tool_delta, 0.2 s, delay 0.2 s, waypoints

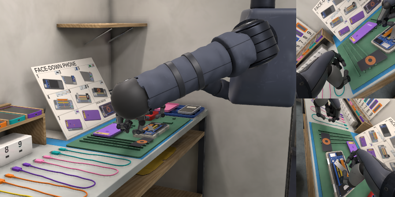R 17 385 1450, -1 100 0, -93 -1 -36, 13, tips 17 27 106, 17 67 107, 6 43 75, -10 40 67, -21 39 60. L -58 377 1231, -3 100 2, 88 4 -48, 4, tips 17 -33 106, 18 -61 108, 7 -43 74, -10 -40 66, -22 -39 59. Base. Camera 1291, 0 20 98, 100 0 0

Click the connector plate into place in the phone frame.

R510506502499499518501t500500499i500500500m500500500r500500499l500501500 L501500500500500500501t500500500i500500500m500500500r500500499l500500499 B500500500
